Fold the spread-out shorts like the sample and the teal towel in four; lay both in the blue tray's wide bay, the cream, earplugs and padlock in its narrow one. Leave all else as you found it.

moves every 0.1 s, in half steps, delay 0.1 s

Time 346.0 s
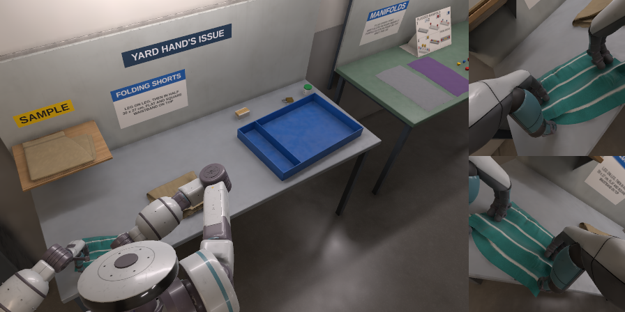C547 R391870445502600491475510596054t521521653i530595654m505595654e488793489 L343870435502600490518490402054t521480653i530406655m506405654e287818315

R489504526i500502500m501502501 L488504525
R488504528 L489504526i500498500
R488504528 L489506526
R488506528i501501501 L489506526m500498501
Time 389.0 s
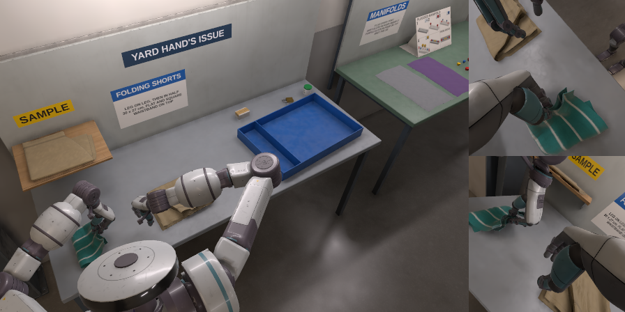C547 R408845477499600500428499570049t521523653i530593655m506593655e539765479 L352859468451583472429444457000t520451653i531436655m504441654e305813379

hold
hold
hold
hold
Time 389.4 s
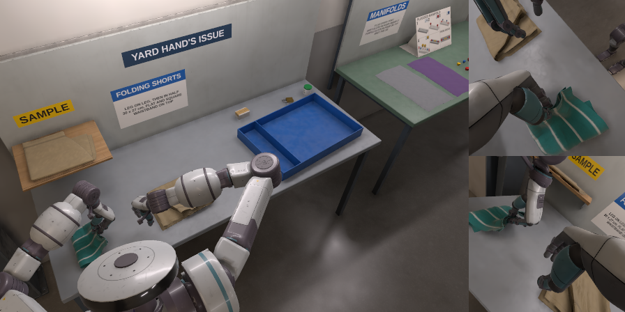C547 R408845477499600500428499570049t521523653i530593655m506593655e539765479 L352859468451583472429444457000t520451653i531436655m504441654e305813379

hold
hold
hold
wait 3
L492488494500500497500
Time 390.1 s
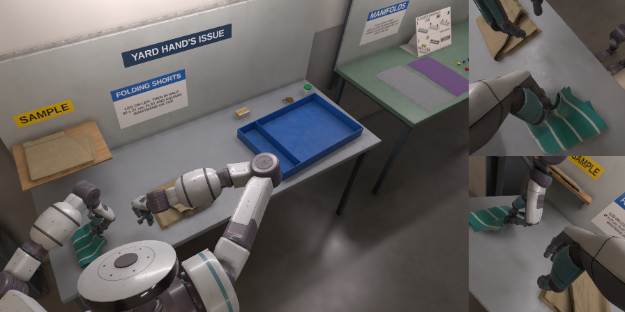C547 R408845477499600500428499570049t521523653i530593655m506593655e539765479 L352859468451583472429444457000t520451653i531436655m504441654e305813379

L483476491502500496500
L474468486505500493500
L472468485503500492500
L468466483503500492500
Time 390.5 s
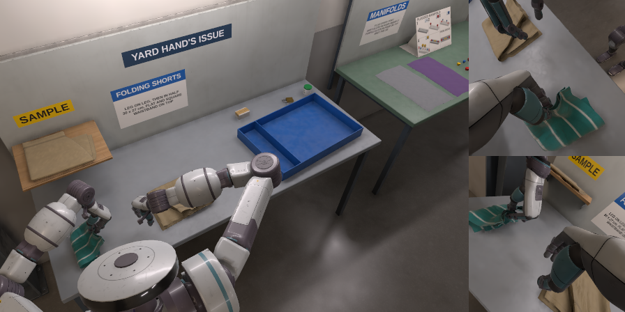C547 R408845477499600500428499570049t521523653i530593655m506593655e539765479 L348855466454585473427447456000t520451653i531436655m504441654e303812376

L464468482505500490500
L461474479508500488500
L459478476508500485500e470494446
L456482476509500483500
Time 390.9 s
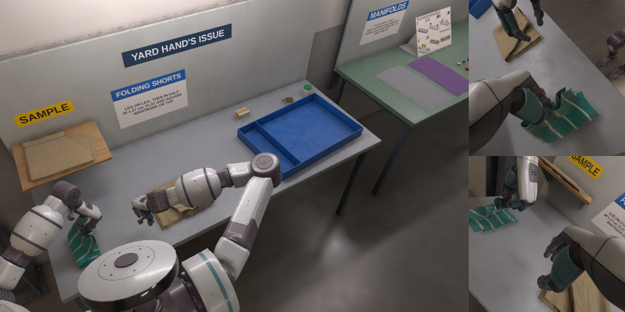C547 R408845477499600500428499570049t521523653i530593655m506593655e539765479 L342849462461589477424454455000t519451653i531436655m504441654e298811369

L453482475509500483500
L454488474509498483500
L456490476509498483500
L457498477509500483500
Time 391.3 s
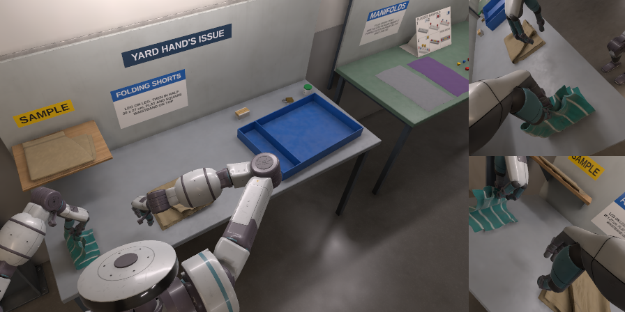C547 R408845477499600500428499570049t521523653i530593655m506593655e539765479 L333846457471594483419466451000t520451653i531436655m504441654e292811357

L461500479509500483500
L465502480508500485500
L468502483506500486500
L471504486508500488500
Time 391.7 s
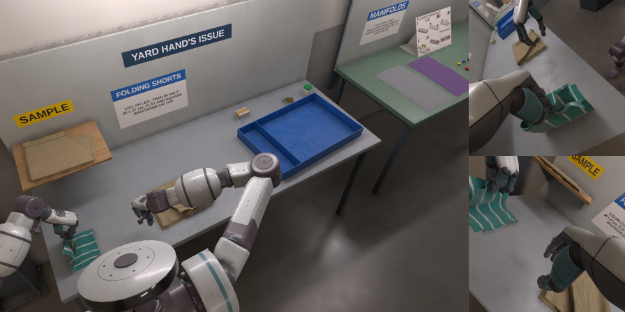C547 R408845477499600500428499570049t521523653i530593655m506593655e539765479 L326846453482598489416479450000t519451653i531436655m504441654e289813346

L478506488506500489500
L485504492
hold
hold
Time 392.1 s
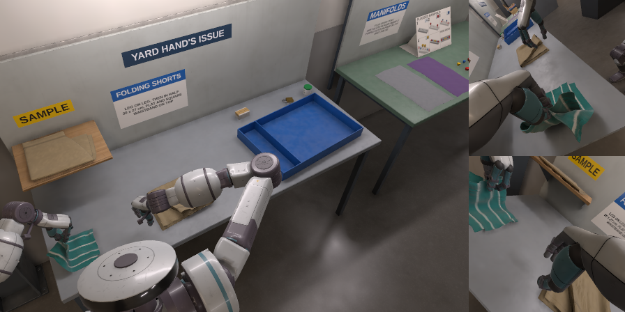C547 R408845477499600500428499570049t521523653i530593655m506593655e539765479 L322847451488599492415486449000t519451653i531436655m504441654e288815340

hold
hold
hold
hold
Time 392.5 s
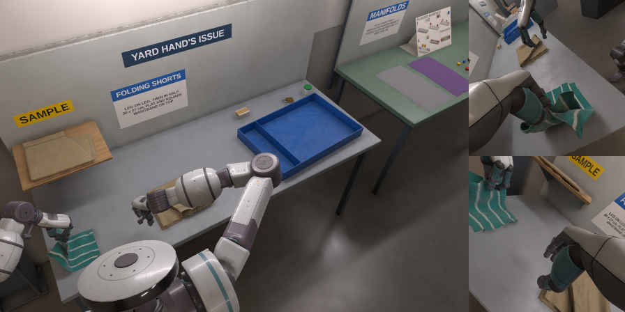C547 R408845477499600500428499570049t521523653i530593655m506593655e539765479 L323847451488599492415485449000t519451653i531436655m504440654e288815340

hold
hold
hold
hold
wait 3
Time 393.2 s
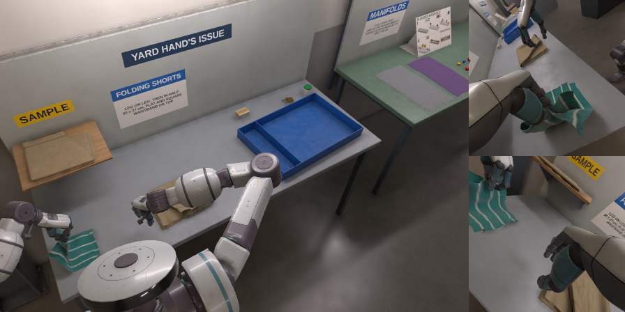C547 R408845477499600500428499570049t521523653i530593655m506593655e539765479 L323847451488599492415485449000t519451653i531436655m503440654e288815340

hold
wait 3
L510502505497500506500
L521506511494500511500
L531508515491500517500
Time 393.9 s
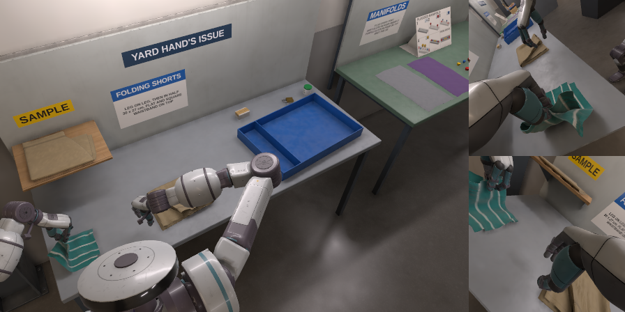C547 R408845477499600500428499570049t521523653i530593655m506593655e539765479 L323847452487599491415484449000t519451653i531436655m503440654e289815340

L530510518489500518500
L533510518489500521500e511486550
L533514518489500521500e512486551
L536516518488500522500
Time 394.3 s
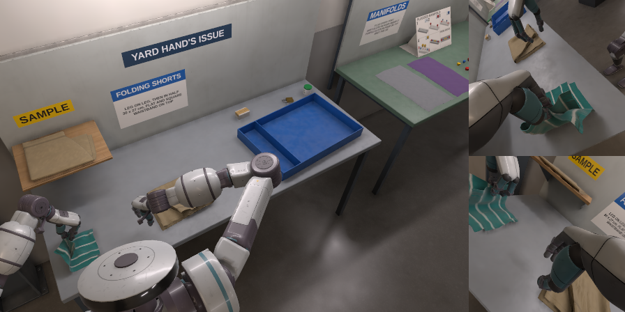C547 R408845477500600500428499570049t521523653i530593655m506593655e539765479 L328849455475596485418471451000t519451653i531436655m503440654e290813349

L536520518488500522500
L535522520489500518500
L533528518492500512500
L532532517495500507500
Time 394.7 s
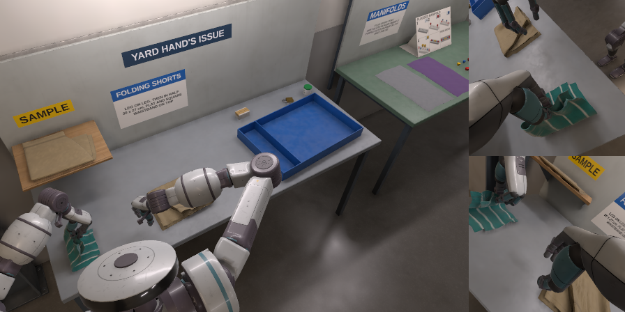C547 R408845477500600500428499570049t521523653i530593655m506593655e539765479 L334852458461589477423455454000t519450653i531436655m503440654e294812360

L531534515
L525534512
L518534511501500499500
L507528505507500490500
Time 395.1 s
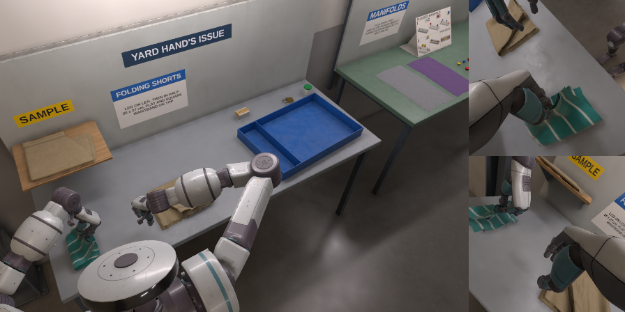C547 R408845477499600500428499570049t521523653i530593655m506593655e539765479 L340859461459588475425452455000t519450653i531436655m503440654e298815366

L500522500513500482500
L493516495515500478500
L493516495514500476500
L494514497514500476500
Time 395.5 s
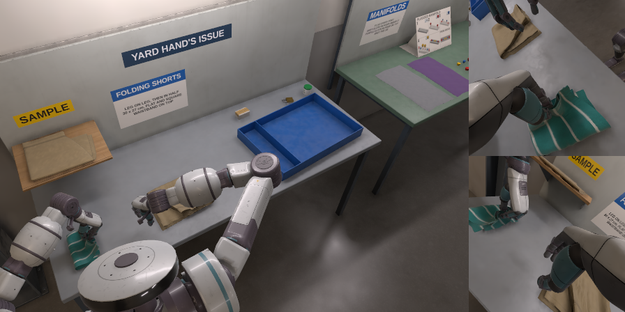C547 R408845477499600500428499570049t521523653i530593655m506593655e539765479 L341864462467592481421462452000t519451653i531436655m503440654e297819361

L494514497514500476500e490518457
L494512497512500481500
L494510497511500482500
L494510497509500483500
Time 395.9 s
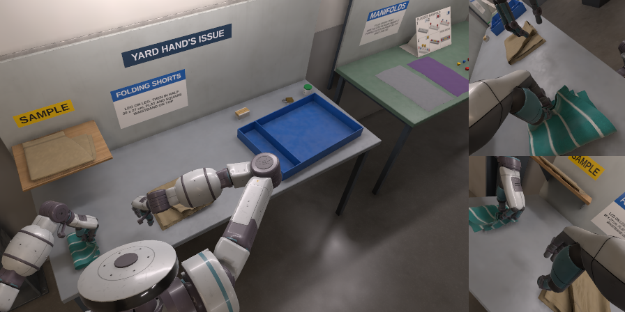C547 R408845477499600500428499570049t521523653i530593655m506593655e539765479 L341867462482598489416479449000t519451653i531436655m503440654e295823353

L493506498509500486500
L496504498506500492500
hold
hold
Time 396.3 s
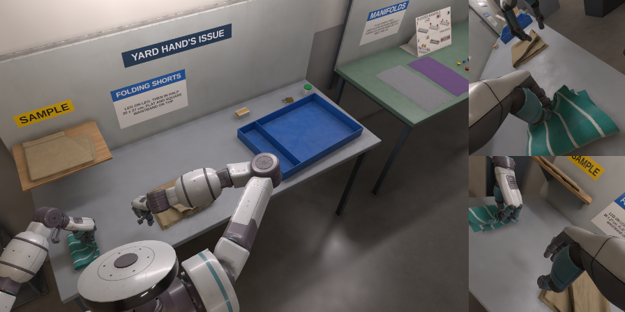C547 R408845477499600500428499570049t521523653i530593655m506593655e539765479 L340868462491599495415489449000t519451653i531436655m503440654e295826347

hold
hold
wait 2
L499502499502500496500
L497504497503500492500
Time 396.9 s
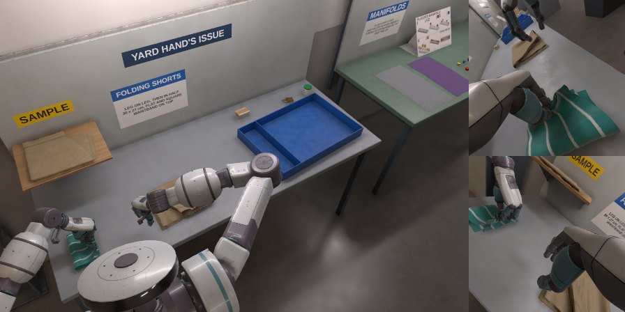C547 R408845477499600500428499570049t521523653i530593655m506593655e539765479 L340868462491599495415490449000t519451653i531436655m503440654e295826347

L493506495505500490500
L493506498506500492500
L493506498506500492500
L494506497503500492500
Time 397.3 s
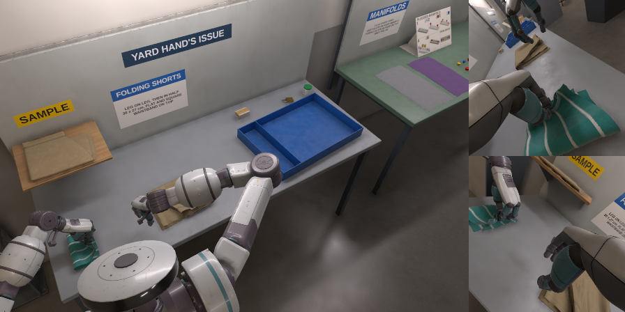C547 R408845477499600500428499570049t521523653i530593655m506593655e539765479 L340869461497600499414497448000t519451653i531436655m503440654e295828344

hold
hold
L503500503503500497500t505475489i498517492m503506496
L505498506503500494500t504487496i499507496m502501498
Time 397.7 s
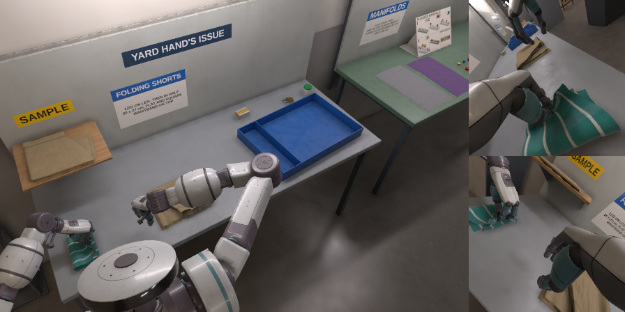C547 R408845477499600500428499570049t521523653i530593655m506593655e539765479 L339870461500600500414500448000t519451653i531437655m503440654e295829343

L507498507503500494500t502501500i499494500m502493500
L505498506503500494500t502500500i498499499m501496500
L507500505505500493500t502504500i498497499m502493500
L506500503505500493500t502502500i499500499m501496500
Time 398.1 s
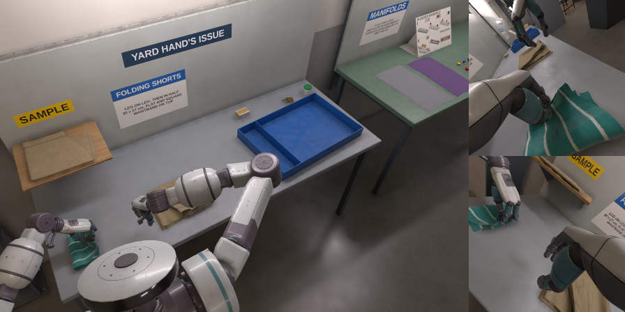C547 R408845477499600500428499570049t521523653i530593655m506593655e539765479 L341869462504600502414505449000t520451653i530432655m505434654e296830343

L506498503505500493500t502506500i499495499m501493500
L506496503503500494500t501503500i500497500m500498500
L507498505t500505500i501495500m499496500
L507500505t499502500m499498500
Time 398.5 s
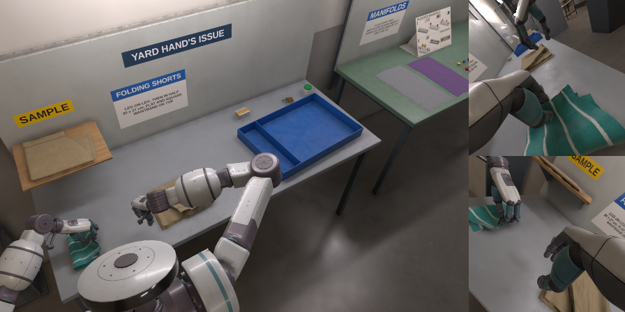C547 R408845477499600500428499570049t521523653i530593655m506593655e539765479 L342869463509600505415510449007t522456653i529428654m506428654e296832342

L510500505t499505500i500495500m500495500
L508500503t500502500i500498500m500498500
L508498503t500505500i500496500m500495500
L507498505t500502500i500498500m500498500
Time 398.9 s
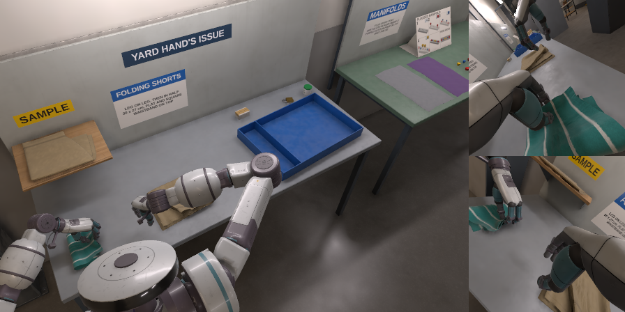C547 R408845477499600500428499570049t521523653i530593655m506593655e539765479 L344869464508600505415510449015t521460653i530424654m506424654e297832343

L507498505t500505500i500495500m500495500
L507500505t500507500i500493500m500493500
Lt500510500i500490500m500490500
Lt500511500i500489500m500489500
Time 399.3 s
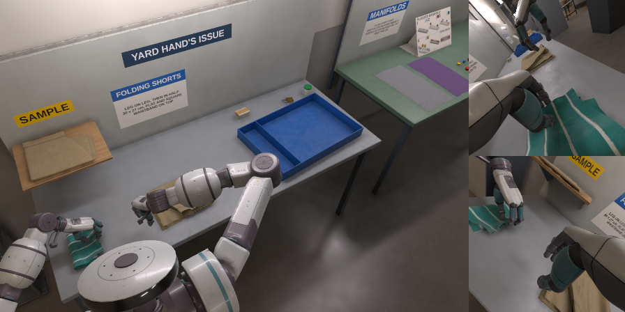C547 R408845477499600500428499570049t521523653i530593655m506593655e539765479 L345868465509600505415510449028t521466653i530418654m506417654e297833344

Lt500512500i500489500m500489500
Li500492500m500492500
hold
hold
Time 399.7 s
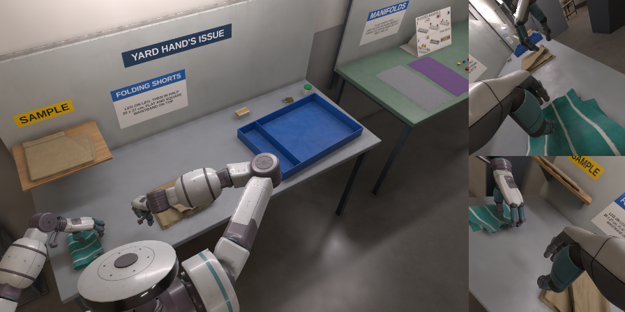C547 R408845477499600500428499570049t521523653i530593655m506593655e539765479 L345868465509600505415510449052t521478653i530406654m506405654e297833344

hold
L499498499498500504500t500495500i500503500m500503500
L497498500495500507500i500504500m500505500
L496496498494502511500t500496500
L496496498492502512500t500497500i500501500m500501500
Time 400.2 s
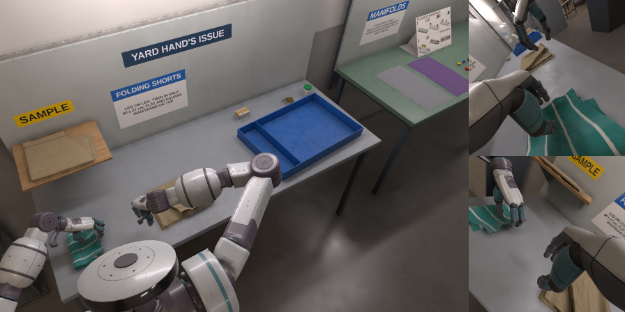C547 R408845477499600500428499570049t521523653i530593655m506593655e539765479 L345868464506600503415507449048t521476653i530407654m506407654e297832345

L494496497492500515500t501489498i500505499m500502499
L493496495492500515500t500500501i500501500m500501500
L492496494492500512500t500496499i500503500m500503500
L492498494494500508500t500506501i500498501m500500501
